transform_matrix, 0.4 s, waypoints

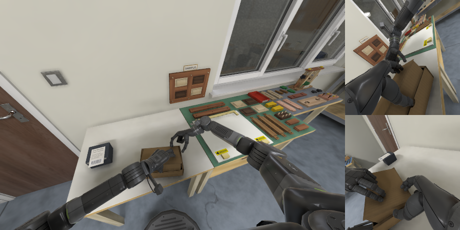R 441 -99 105, -64 50 -59, 69 71 -14, 63, tips 15 8 124, 23 86 125, 7 85 125, -10 40 66, -21 39 60. L 356 -27 108, 21 -23 -95, -64 71 -31, 85, tips 14 1 125, 24 -99 125, 7 -97 125, -10 -41 66, -22 -39 59. Base. Camera 73 -14 708, 73 -11 -67, -15 -99 0
right matrix: -0.352 0.685 -0.638 0.441 0.492 0.715 0.497 -0.099 0.796 -0.139 -0.589 0.105; gripper: 0.063; thumb: 0.015 0.008 0.124; index: 0.023 0.086 0.125; middle: 0.007 0.085 0.125; ring: -0.010 0.040 0.066; little: -0.021 0.039 0.060
left matrix: -0.742 -0.636 0.210 0.356 -0.670 0.705 -0.232 -0.027 0.000 -0.313 -0.950 0.108; gripper: 0.085; thumb: 0.014 0.001 0.125; index: 0.024 -0.099 0.125; middle: 0.007 -0.097 0.125; ring: -0.010 -0.041 0.066; little: -0.022 -0.039 0.059
base: 0.000 0.000 0.000

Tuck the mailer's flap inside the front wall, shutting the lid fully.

right matrix: -0.338 0.679 -0.652 0.436 0.510 0.714 0.480 -0.101 0.791 -0.170 -0.588 0.095; gripper: 0.065; middle: 0.002 0.088 0.127
left matrix: -0.660 -0.714 0.235 0.341 -0.751 0.626 -0.209 -0.021 0.002 -0.315 -0.949 0.086; gripper: 0.086; thumb: 0.014 0.004 0.124; index: 0.023 -0.097 0.126; middle: 0.007 -0.098 0.125; ring: -0.010 -0.040 0.065; little: -0.021 -0.039 0.059
